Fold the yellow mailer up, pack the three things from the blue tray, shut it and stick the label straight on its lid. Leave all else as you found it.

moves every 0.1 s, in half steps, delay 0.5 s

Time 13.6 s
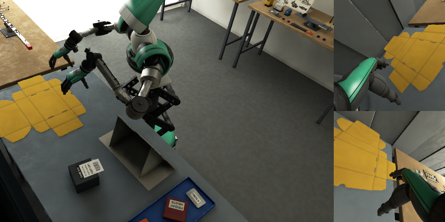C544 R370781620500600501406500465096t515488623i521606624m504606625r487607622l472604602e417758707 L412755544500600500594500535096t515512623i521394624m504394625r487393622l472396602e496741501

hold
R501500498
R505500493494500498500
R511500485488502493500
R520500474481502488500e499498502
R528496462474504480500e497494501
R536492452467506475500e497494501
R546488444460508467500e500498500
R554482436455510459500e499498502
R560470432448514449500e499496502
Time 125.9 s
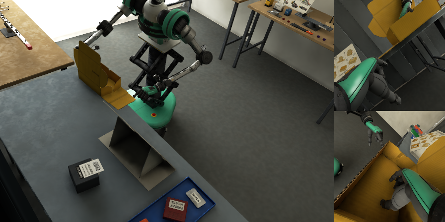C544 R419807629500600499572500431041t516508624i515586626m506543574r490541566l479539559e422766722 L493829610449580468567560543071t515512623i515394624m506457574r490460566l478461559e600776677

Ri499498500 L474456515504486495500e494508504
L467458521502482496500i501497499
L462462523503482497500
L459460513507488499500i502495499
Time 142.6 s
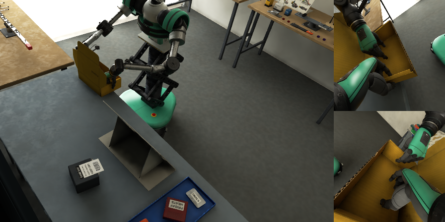C544 R419807628499600499572500430040t516510624i515586625m506543574r490541566l479539559e422766722 L447801609509599492584488447010t515472623i517442622m506453563r490457556l478458551e540762621

Rt503510500 L509522484
Ri501490500 Lt501490498
hold
Li500499501m500502500
L509516484508496506500t501498499i500492502m500503503r500501502l501501502
Rt503510501i501490501 L510512482509496508500t500511501i499482503m500504506r500502506l501501503
L510508482510496511500t500519501i498477502m500505509l501502507
L510504482509496510500t500519501i499483501m500503510l500501504
L509504484509498508500t500511500m500503508r500501503
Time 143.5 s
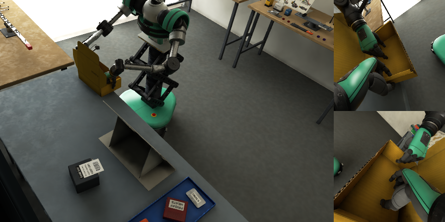C544 R419807628499600499572500431040t516509624i515586625m506543574r490541566l479539559e422766722 L447801609510599492584488447011t515472624i516441622m506453563r490457556l478458551e540762621

Ri501492500 L507496483509498508500t500503500m500502507r500500502l500500502
L505460485m500502506r500500502
Rt503511500 L502426486506492502500m500503503r500500502
Ri501494500 L497424492508474501500m500501500r500500502l500500501
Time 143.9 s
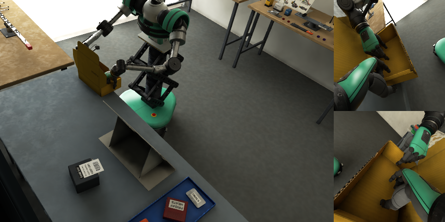C544 R419807628499600499572500431040t516509625i515584626m506543574r490541566l479539559e422766722 L447800609504600495585494447033t515485625i515420626m506454568r490459561l479460556e541762621

L496454494511456500500m500500497l500501501
L494482493513442501500r500501501
Rt503512499i501495499 L493496491513436501500e539502502
Ri501496499 L495504491513434501500
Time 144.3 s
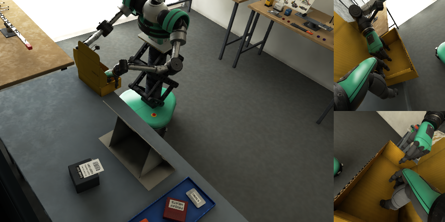C544 R420807628499600499572500431041t517507625i515583626m506543574r490541566l479539559e422766722 L449791607500600499586500449041t515492625i515415626m506457577r490459564l479460558e544760620

L497504492511434500500
L496504494511432500500
Ri500495501 L494504493511432500500
Ri500495501 L494506493513434501500
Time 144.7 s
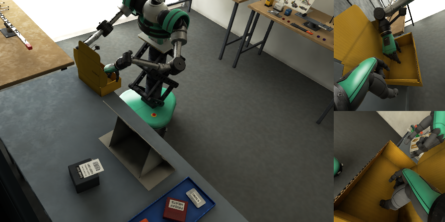C544 R419807628499600499572500431041t517508625i515583626m506543574r490541566l479539559e422766722 L448784607498600505597503478041t515492625i515415626m506457575r490460566l478461559e548760620

L494508493513434501500
L493516495511438500500
L493524497509446500500
Rt503512501i500496501 L494520498504468500500
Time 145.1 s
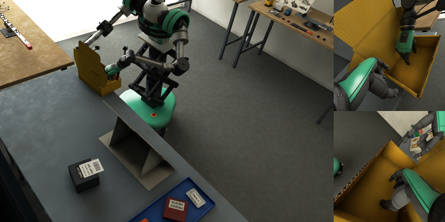C544 R419808628499600499572500431041t517508624i516585625m506543574r490541566l479539559e422766722 L448784606493599512595503531041t515492625i515415626m506457574r490460566l478461559e555761621

hold
L495504496
hold
hold
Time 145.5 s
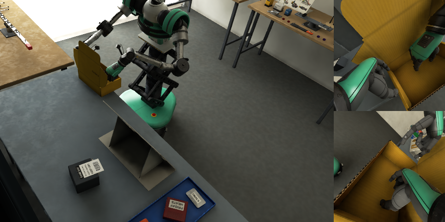C544 R419807628499600499572500431041t517508624i515585625m506543574r490541566l479539559e422766722 L447785606486598514576501566041t515492625i515415626m506457574r490460566l478461559e554763622

hold
Ri500497500
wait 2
L497510497503498499500
L498516495
Rt503511500i500498500 L498522495
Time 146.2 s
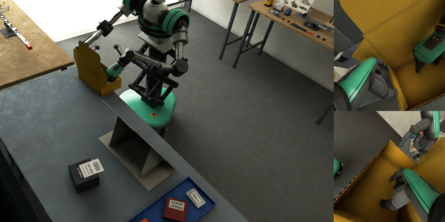C544 R419807628499600499572500431040t516509625i515584626m506543574r490541566l479539559e422766722 L447786606485598514569500572041t515492625i515415626m506457574r490460566l478461559e553765623

L498526495
L497528497
L497536497
L497538497
hold
Rt504510499 Lt499499500i500499500
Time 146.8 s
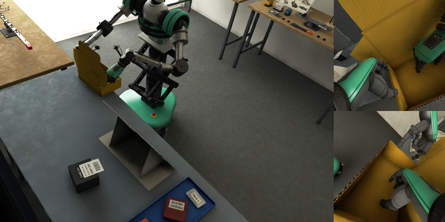C544 R419807628499600499572500431040t516509625i515585626m506543574r490541566l479539559e422766722 L447788606485598515568500573041t515492625i515415626m506457574r490460566l478461559e554765623

hold
hold
R499546502t504509500
L497532497
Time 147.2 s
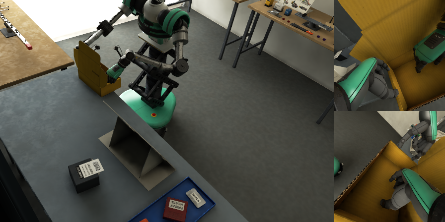C544 R419807628499600499572501431040t516509625i514585625m506543574r490541566l479539559e422766722 L447788606484598515569500573041t516492624i515415625m506457574r490460566l478461559e554766624

L497514497t498498500
L496496498
Ri501498501 L494494498
Rt503511501 L493500497t500500501
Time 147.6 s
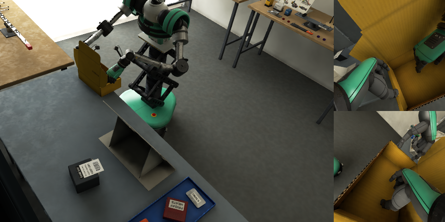C544 R419808628499600499572500431040t516509624i514585625m506543574r490541566l479539559e422766722 L447788606484598515569500573042t516492624i515415625m506457574r490460566l478461559e554766624

L494516498t501501500
L495526496
L496530494
L498536495
Ri501499500 L499538497
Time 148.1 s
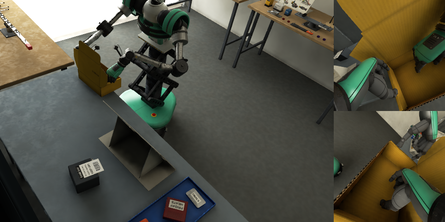C544 R419807628500600499572500431041t517508624i515585625m506543574r490541566l479539559e422766722 L447787607485598515568499573040t514491624i515414625m506457574r490460566l478461559e553765623

Lt500498501
Li499500500
Lt499498501i499501500
R498540504t503507500i501502500 L500532496
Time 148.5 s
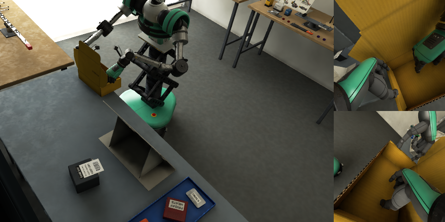C544 R419807628499600499572500431040t516509624i515585626m506543574r490541566l479539559e422766722 L446789607484598515568500573042t515493624i515415625m506457574r490460566l478461559e553766624

R497506503t503500501i501508500 L505498493499500497500
R497464501t503492501i502516500 L519462491494500498500
R498422499t503485500i502518499 L552450486486504496500
R503396503498498499500t499481498i500513497 L589460486481508494500t500501500
